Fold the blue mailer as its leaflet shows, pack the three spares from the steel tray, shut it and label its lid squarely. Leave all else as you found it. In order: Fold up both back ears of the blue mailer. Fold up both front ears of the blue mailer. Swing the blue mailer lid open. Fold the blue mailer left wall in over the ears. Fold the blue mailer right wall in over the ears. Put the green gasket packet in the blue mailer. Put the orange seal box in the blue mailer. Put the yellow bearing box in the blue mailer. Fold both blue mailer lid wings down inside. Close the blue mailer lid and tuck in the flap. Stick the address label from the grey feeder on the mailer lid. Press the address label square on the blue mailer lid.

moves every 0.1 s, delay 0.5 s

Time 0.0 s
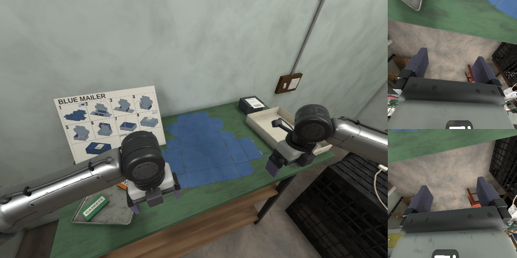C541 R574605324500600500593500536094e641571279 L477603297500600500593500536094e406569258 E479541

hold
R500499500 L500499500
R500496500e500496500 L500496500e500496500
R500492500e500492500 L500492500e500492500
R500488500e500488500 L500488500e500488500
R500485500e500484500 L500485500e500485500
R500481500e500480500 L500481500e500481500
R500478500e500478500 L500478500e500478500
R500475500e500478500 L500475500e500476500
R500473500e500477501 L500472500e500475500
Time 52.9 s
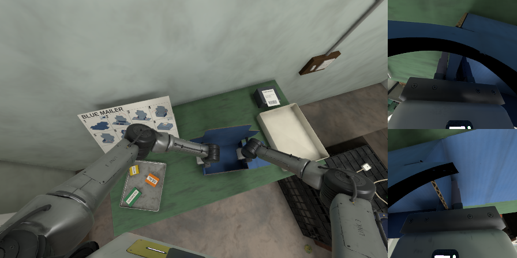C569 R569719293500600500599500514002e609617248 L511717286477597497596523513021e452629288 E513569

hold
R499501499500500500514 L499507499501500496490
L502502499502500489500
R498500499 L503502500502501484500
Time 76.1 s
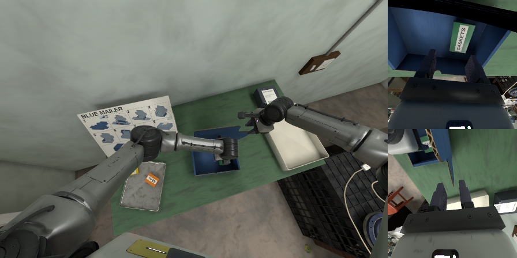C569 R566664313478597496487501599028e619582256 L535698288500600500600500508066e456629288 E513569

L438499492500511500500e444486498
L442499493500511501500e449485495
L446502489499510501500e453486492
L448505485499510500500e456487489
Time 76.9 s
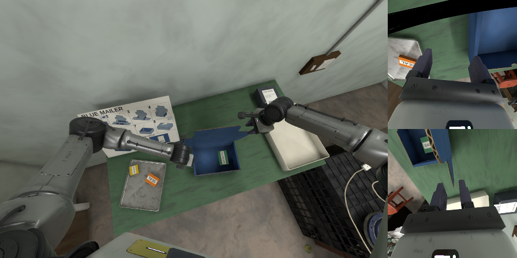C569 R566664313478597496487501599028e620582256 L485697281500600501597500476078e409621291 E513569

L464512475500507501500
L471509480500506501500
L482505488500504500500
L491503493
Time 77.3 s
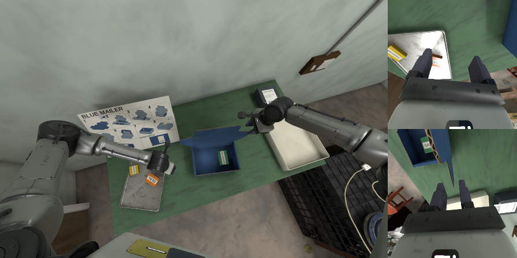C569 R566664313478597496487501599028e620582256 L463700273500600500592500462078e391616285 E513569

L496501498
Le502498503
hold
hold
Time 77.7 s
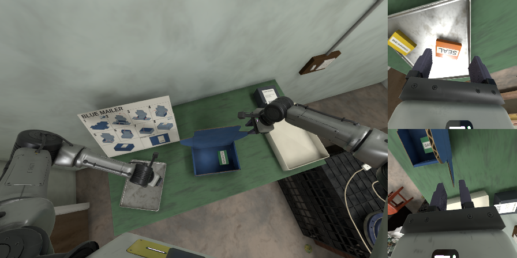C569 R566664313478597496487501599028e620582257 L448705262500600500588500452078e380615277 E513569

L500516499
L499530499500500500497
L499530499
L500520500
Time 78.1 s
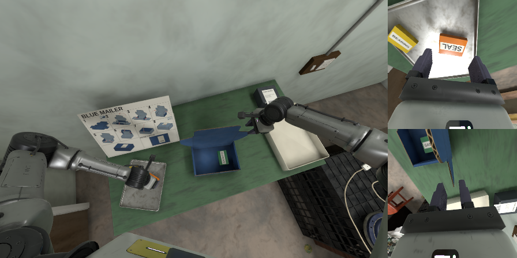C569 R566664313478597496487501599028e619582257 L445705260500600500587500451078e379614276 E513569

L500513500500500500497
L500508500
L500504500500500500497
hold
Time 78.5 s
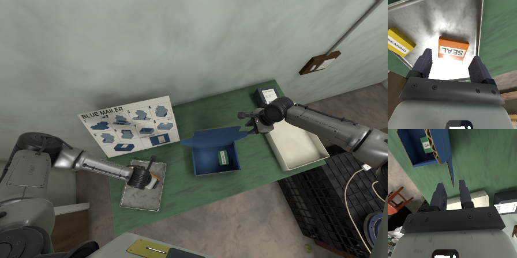C569 R566664313478597496487501599028e619582257 L445712260500600500587500451078e381617276 E513569

L500500500500500500497
hold
L500500500500500500497
hold
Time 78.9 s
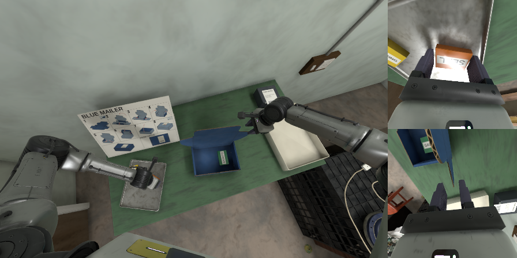C569 R566664313478597496487501599028e619582257 L445718260500600500587500451072e383620275 E513569

L500500500500500500497
hold
L500499500
L500493500
